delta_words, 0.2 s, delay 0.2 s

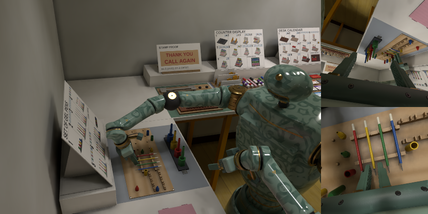R -74 883 937, 41 91 12, 28 0 -96, 16. L 266 704 750, -34 71 62, -88 0 -48, 80. Base. Camera 901, 3 53 85, 100 -5 0

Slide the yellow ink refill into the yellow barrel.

R away 1 tipaway 0 close 16 L right 0 B500500500
